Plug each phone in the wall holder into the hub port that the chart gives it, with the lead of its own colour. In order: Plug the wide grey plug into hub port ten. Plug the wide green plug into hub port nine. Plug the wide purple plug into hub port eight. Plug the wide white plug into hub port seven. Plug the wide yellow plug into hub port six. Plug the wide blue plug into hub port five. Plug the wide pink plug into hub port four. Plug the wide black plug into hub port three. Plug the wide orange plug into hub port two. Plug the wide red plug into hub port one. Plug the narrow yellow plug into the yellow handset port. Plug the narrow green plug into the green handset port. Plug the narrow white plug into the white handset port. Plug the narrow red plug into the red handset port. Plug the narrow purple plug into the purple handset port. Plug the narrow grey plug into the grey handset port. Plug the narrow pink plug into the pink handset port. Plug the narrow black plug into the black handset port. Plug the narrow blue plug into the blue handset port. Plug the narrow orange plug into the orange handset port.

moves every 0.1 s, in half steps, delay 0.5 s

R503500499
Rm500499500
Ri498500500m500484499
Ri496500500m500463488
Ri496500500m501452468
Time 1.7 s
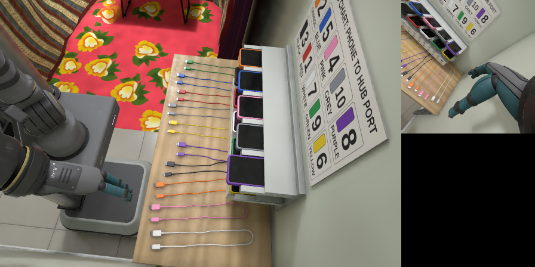C563 R459609274500600500600500491081t513490603i518589604m503589605e392581338

Ri497500500m502462463
Rm502482471
hold
Rm500498494
Rm500500496
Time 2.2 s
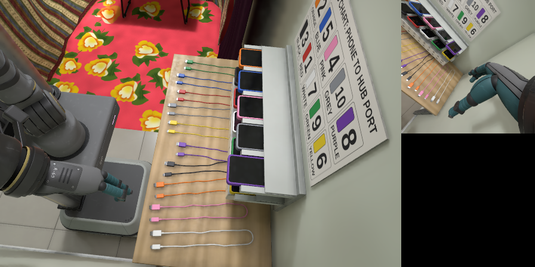C563 R459609274500600500600500491074t513490603i515589604m503564600e392581338

B505501500
B516504500
B526507500
B528508500
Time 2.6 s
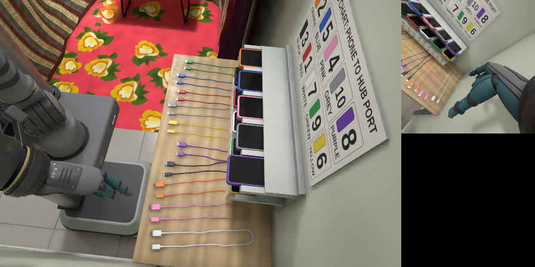C563 R459609274500600500600500491061t513490603i513589604m505537566e392581338

R502500501 B518505500
hold
hold
hold
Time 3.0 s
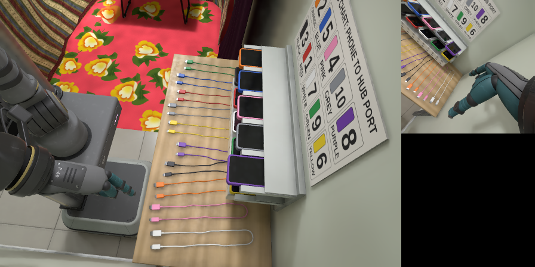C563 R462609275500600500600500491061t513489603i513589604m505537563e395581338

hold
R522524497500506500500t500501500i500499500
R537552496500512500500t500506501i499494501
R562588498500520500500t500510499i499489497
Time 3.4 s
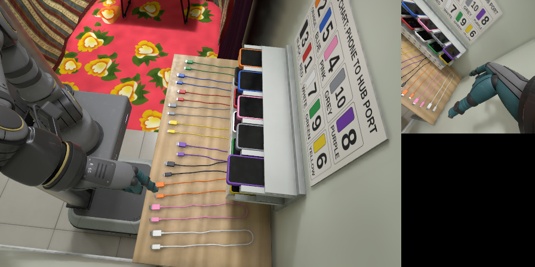C563 R470609276500600500600500491061t513489603i513589604m505537563e403581340

R579614504500526500500t500513494i500485489
R588634514500530500500t500513488i500487487
R588644526503532499500t500511488i501490490
R584648546503532499500t501511491i501490495
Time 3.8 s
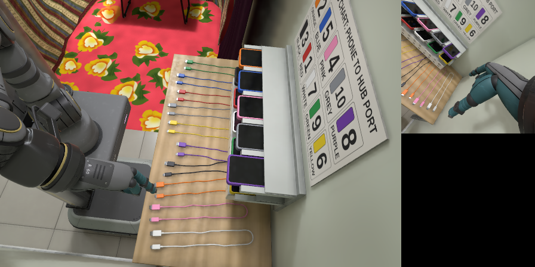C563 R470611276500600500599500489060t513490603i513588604m505537563e403581340

R575648560503532497500t501511496i501490499
R566644580503526497500t501510498i501495499
R555640593503520497500t500504499i500495500
R541632607503512497500t500501500i500497500
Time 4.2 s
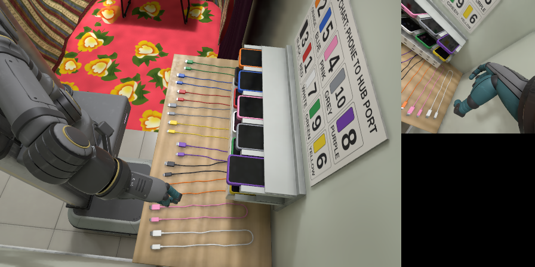C563 R483629276500600501597500475035t513506597i513570594m505537563e405581338

R531626619506504496500
R521614630508492494500t500501500
R513602634508484494500t500501500i500499500
R507580615506482494500t500504499i501495499m500500499
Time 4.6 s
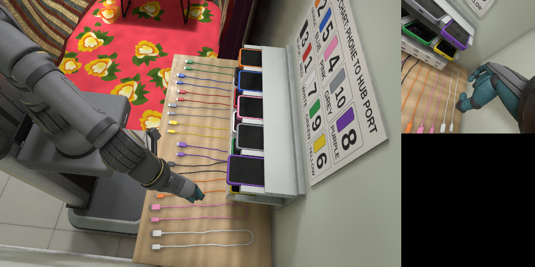C563 R495654286501600503591501459019t514517591i514561591m505537563e409581336

R504556592507484492500t500502500i500499500
R504538573505488491500i500501500
R504532563505490491500
R503530558503490491500e523504520
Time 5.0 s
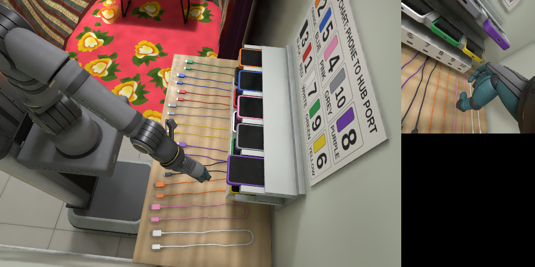C563 R501674306503600506591500458017t514518591i514558592m505537563e415581334

R502532573506490487500e526506524
R501534606514486477500
R501538638526482475500
R501536657536474483500
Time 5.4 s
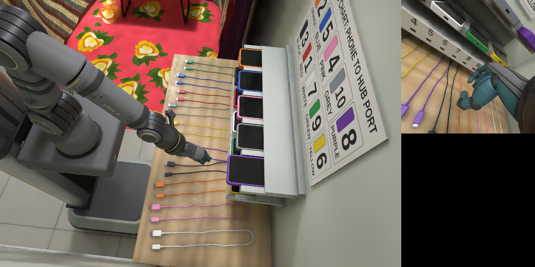C563 R502684321506599510594497466014t514521590i514557591m505537562e419582333

R498530658540462495500m500500501
R495524650537446504500
R487518637528434510500
R480516620519426511500
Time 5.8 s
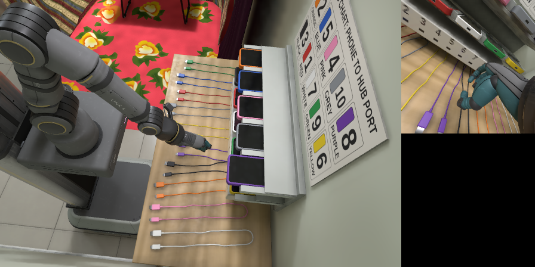C563 R503689335515598515596490472014t514521590i514558591m505537562e424583337

R473514603514422509500e548526483
R467512588510422508500e548526489
R464512572508422509500e546528497
R460512560506422508500
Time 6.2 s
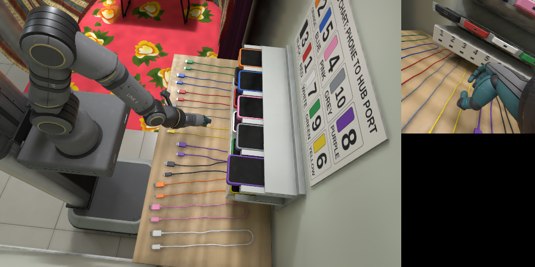C563 R503694361512592537599490492014t514521590i514558591m505537563e432586339

R458514543504422508500
R458514530502422507500
R459514515500422506500
R463514502499422504500
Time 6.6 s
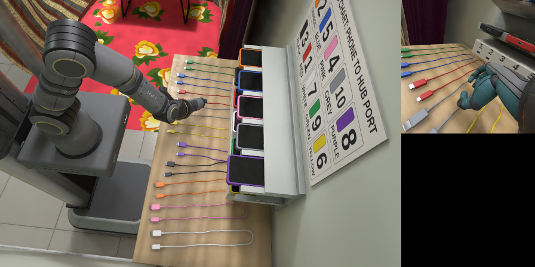C563 R498697380490589545594494534014t514521590i514558591m505537563e440590336

R467512493499424504500
R474512483499426502500
R480512478499434502500
R488510475497446501500
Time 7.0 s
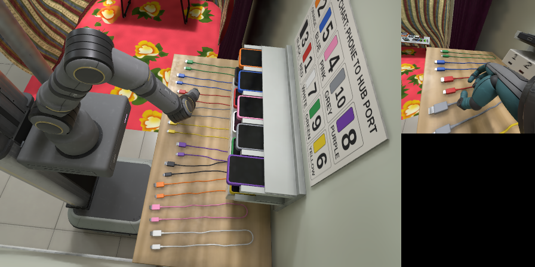C563 R491699387467587537570496571014t514521590i514558591m505537563e447595336

R492506480497462501500
hold
R500500494500492500500
hold
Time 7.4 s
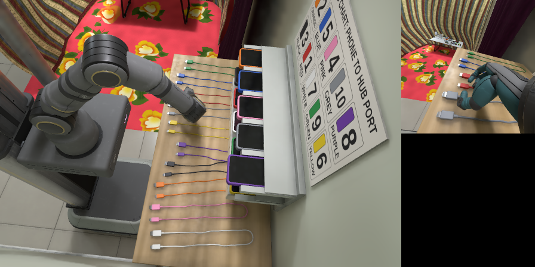C563 R485701386454587519533497594014t514521590i514558591m505537563e453600339

hold
hold
R487506506t500501500
R476512513t500504499i500497499m500500499
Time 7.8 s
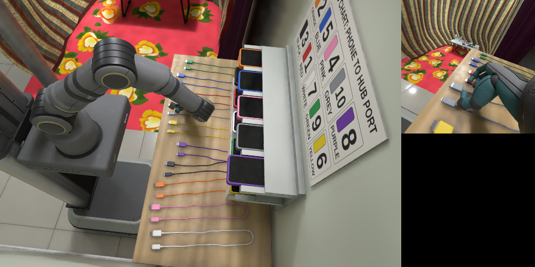C563 R483702383450586508513498599014t514521590i514558591m505537563e457604341

R474522514t500502500i500498500
R482530511t500502499i500497499
R490530505t501506498i501494498m500500498
R495524502t500499500i500499500m500500501
R498514499t501503499i501496499m500500499
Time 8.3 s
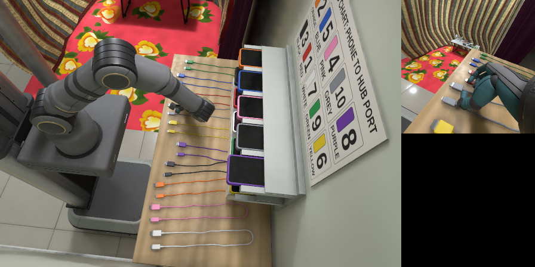C563 R483702383450586508513498599014t514521590i514558591m505537563e457604341

R500506500t500498501i499502502m500500501
R499504502
R499504504t499498502m500500501
R500506506t499498502i500501500
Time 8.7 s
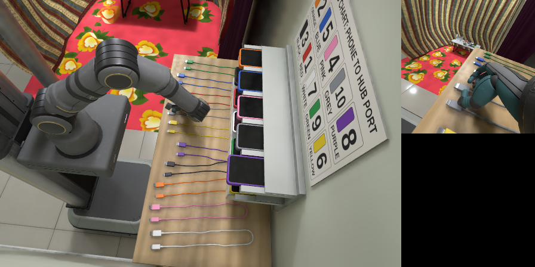C563 R480707385450586508513498599009t514524590i515555591m505537562e458605341

R499506508
R499506508
R497508508
Rt498500500
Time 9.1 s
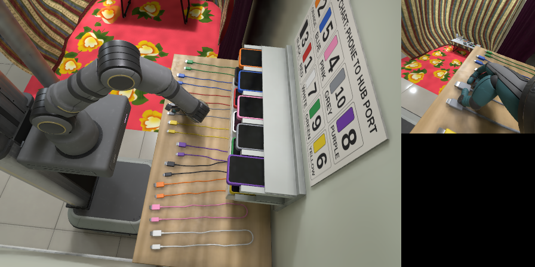C563 R480708385450586508513498599008t515525589i515554591m505537562e459606342

R497508501
hold
Rt497498500
Rt499499500
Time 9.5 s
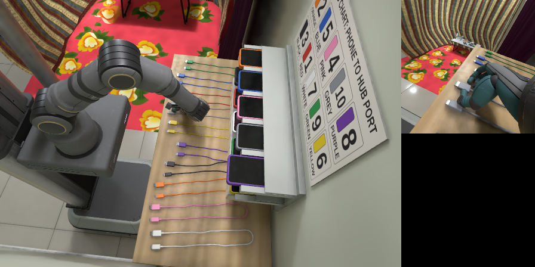C563 R480709387450586507513499599010t516523591i515555592m505537562e459607343

hold
Ri499501501
hold
hold
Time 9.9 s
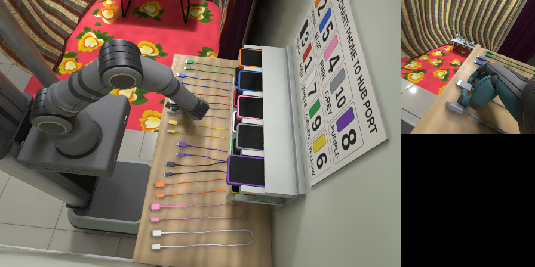C563 R479709388450587507513499599009t515524591i515554591m505537562e459607343

R501506498t500504500i500496500
R501508498
R501504498i500495500
R501500498t500499500i500499500
R501494498t500503498i501496498m500500499
R501490498t501507496i502492495m500500497
R501482498t501511495i502490494
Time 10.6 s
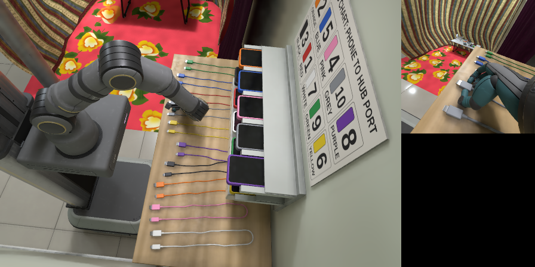C563 R479709388451587508513498599009t514524590i515554592m505537562e459607343

R501476498t501506498i501494497m500500497
R501472498t500504499i500495499m500500497
R498472499
R498480499m500500497
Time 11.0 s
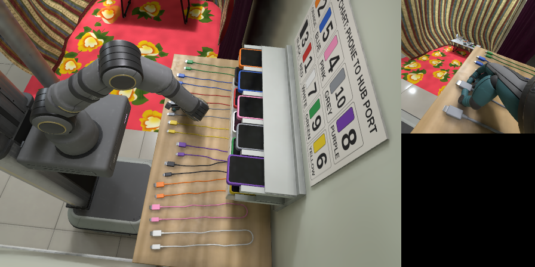C563 R479709388451587508513498599007t514525590i515552592m505537562e459607343

hold
R501496498
Rt501505498i501496497m500500498
hold
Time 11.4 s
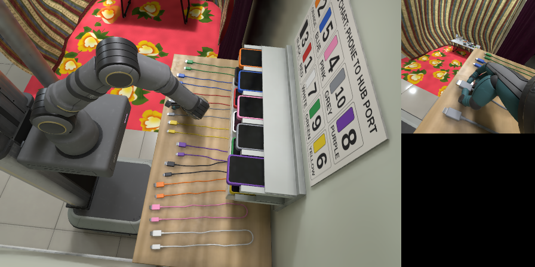C563 R479706387451587508513498599006t515526590i515552591m505537558e457605343

hold
Rm500501498
R501496498
R504478495
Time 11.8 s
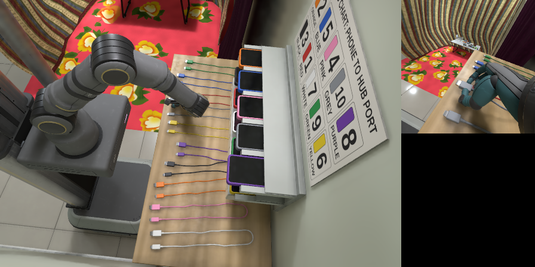C563 R479703388450586508513498599006t514526590i515551592m505537556e456603343

R507456486502504501500
R519446464506522502500
R529448440509542505500
R541462419513558506500
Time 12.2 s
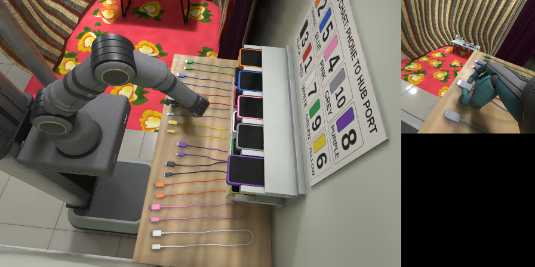C563 R479703387450586508513498599006t515526590i515552591m505537553e456603343

R545472407515566505500
R547484400516568503500e481488438
R547490400514570503500e482490441
R547496402512570502500
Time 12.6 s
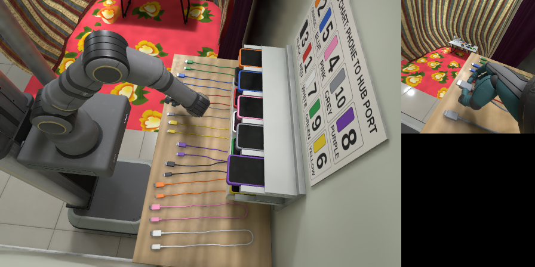C563 R481697385451586512519497598006t515526590i515552591m505538553e453600341

R546498404510572501500
R545500407509572499500
R541500411509572499500
R540500414506572500500
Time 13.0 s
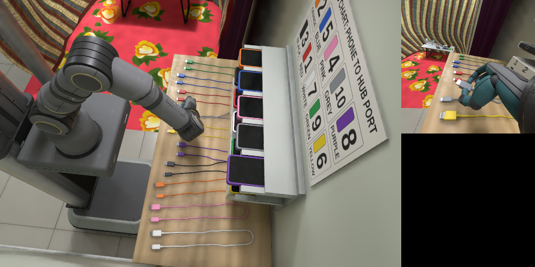C563 R488692370458583537553490584006t515526590i515552591m505538553e449596333

R539502416504572499500
R538502420504572501500
R537502424502572501500i501495498
R534500427502572501500t501506497i501494497
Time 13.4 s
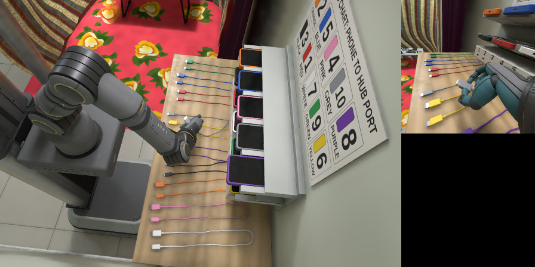C563 R496692355477580555582486555006t515526590i515552591m505538553e446595325

R532502431502572501500t501508497i501493497
R529502434501572503500t501509496i501492496
R530502436501572503500t501510496i502491496
R528500438501572503500t501511495i502489495
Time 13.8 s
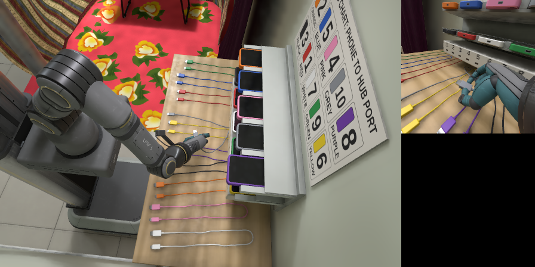C563 R503692342501578563597485517006t515526590i515552591m505538553e442594321

R527502441501572504500
R523500445501572504500
R522500448502570505500t501512494
R519500451502570505500
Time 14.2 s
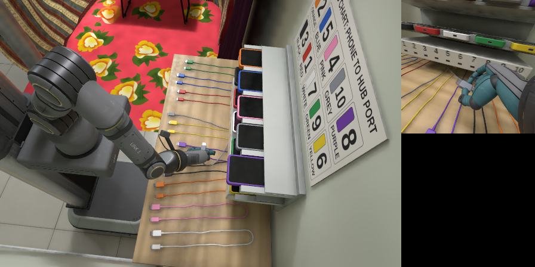C563 R509692330526577558596486476006t515526590i515552591m505538553e440592321

R516500453503568503500
R512500458503566503500
R509500461503564503500
R506498464503562503500
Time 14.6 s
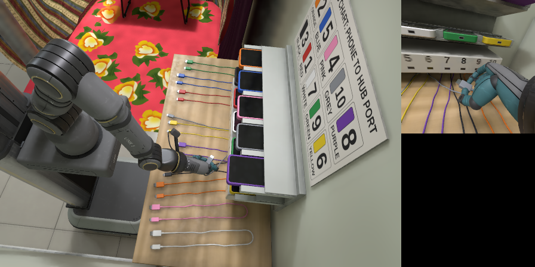C563 R514692319546578544579488439006t515526590i515551591m505538553e439591324

R503498467503560503500
R500498470503560503500
R495498473503560503500
R491498476504560501500
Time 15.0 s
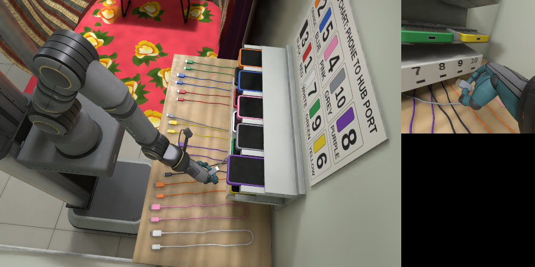C563 R516693311557578526550492414005t515527590i515551591m505538553e440590330

R490498480506556502500
R501498479504540501500
R515496480
R520498486500510500500t501508497i501493497
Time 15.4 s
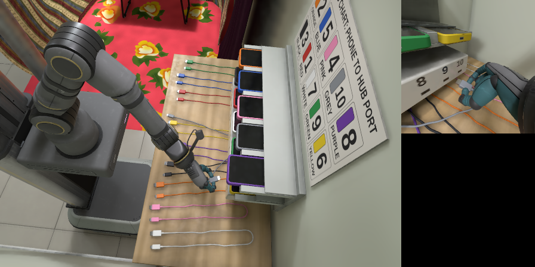C563 R516692304562578507518494402005t515527590i515551591m505538553e442591336

R513498492500504500500t501505498i501495498
hold
hold
hold
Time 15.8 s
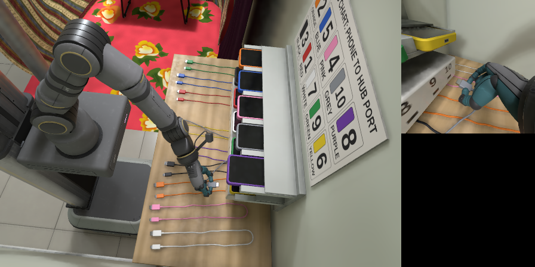C563 R515692300561579491489497401005t515527590i515551591m505538553e444593340

R507502498
R512506496
R516508495
R516508495
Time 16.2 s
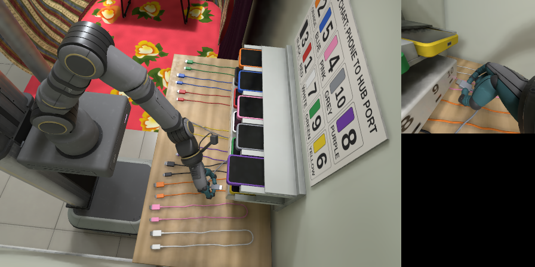C563 R517692299560579489486497401006t515526590i515551592m505538553e446594339

R511504498
R507502498
hold
hold
hold
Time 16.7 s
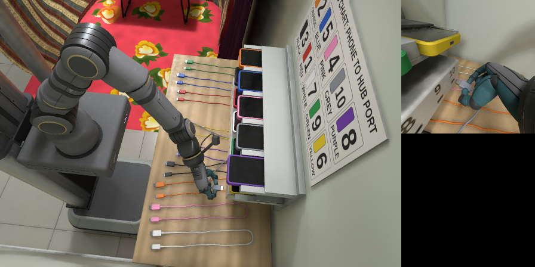C563 R519693298560579489486497401006t515526590i515551592m505538553e447595339

R502500501
hold
R506500502
R506500500
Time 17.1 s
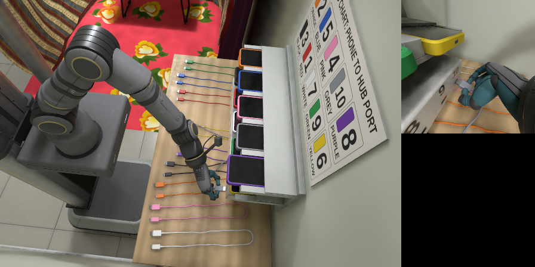C563 R520693298560579489486497401006t515526590i515551592m505538553e448596339

R508496501
R508492501t500506497i501494497
R509490499t501508497i502493497
R508490496t501509496i502491496
R508492496t502510496i502490495
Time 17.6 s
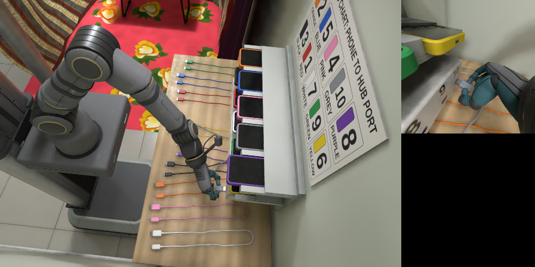C563 R520693298560579489486497401006t515526590i515551592m505538553e448596339

R507494498t502511495i501489494
Rt502512495
hold
hold
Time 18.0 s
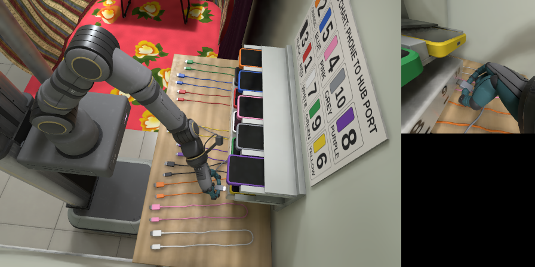C563 R521693298560579489486497401006t514526590i515552592m505538553e448596339

R500500500
R496500501
R489500501
R487500500t502510496i502490495
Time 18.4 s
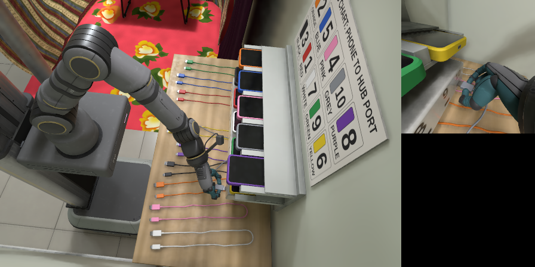C563 R521691298560579489486497401006t514526590i515552592m505538553e448595339

R488500498t502506498i501493497
Rt502505498i501495497
hold
hold
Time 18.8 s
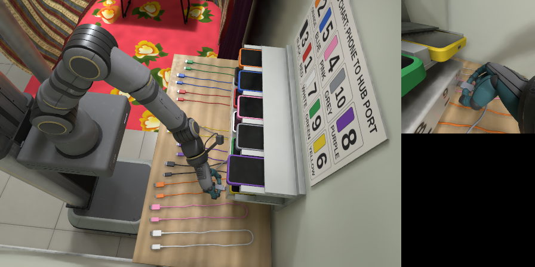C563 R521691299561579489486497401006t514526590i515552592m505538553e447595339

hold
hold
R504500501
R506502500
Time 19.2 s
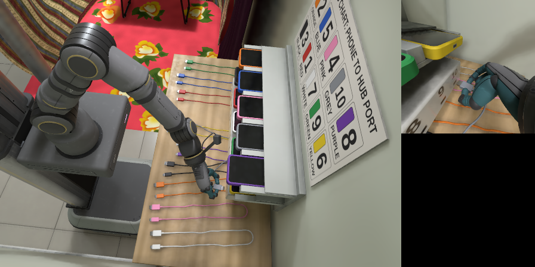C563 R519692299561579489487497401006t515526590i515551592m505538553e447594339

hold
R504502499
hold
hold
hold
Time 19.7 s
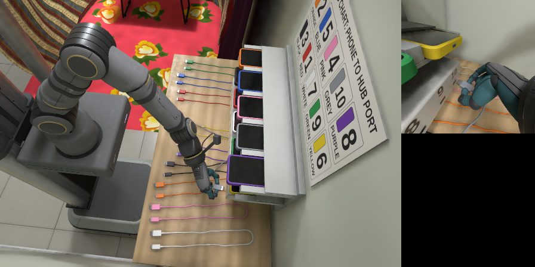C563 R519692299560579489486497401006t515526590i515552591m505538553e447594339

R502502501
R506502500
R508502501
R509502499
R507500498
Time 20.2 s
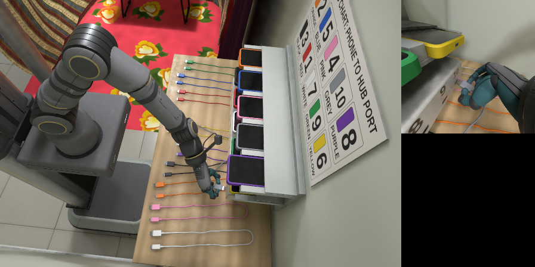C563 R520692299560579489486497401006t515526590i515552591m505538553e447595339

R507496498
R508494496t500506498i501494498
Rt500507497i501493497
R506496496t501508497i502492497
R507496498t502509496i502491495
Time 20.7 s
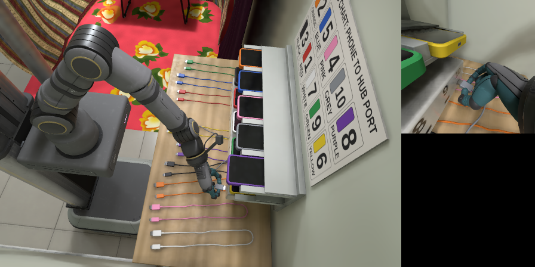C563 R521692299560579489486497401006t515526590i515552591m505538553e448595339

Rt502511496i502490495
Rt502512495i501489494
Ri502489494
hold
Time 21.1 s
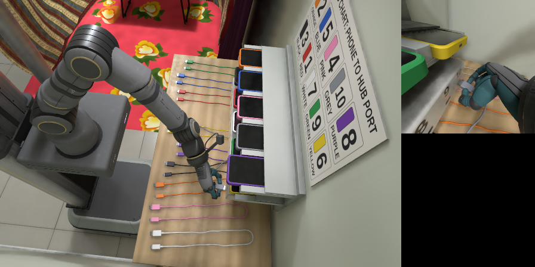C563 R521692299560579489486497401006t514526590i515552592m505538553e448595339

hold
hold
R504500499
Rt504516492i502484490
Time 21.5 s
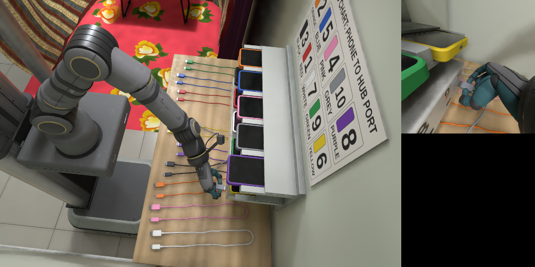C563 R522691299560579489486497401006t514526590i515551592m505538553e448595339

R505500498t504517491i502483489
R507500498
R509500499t504518490
R511500498
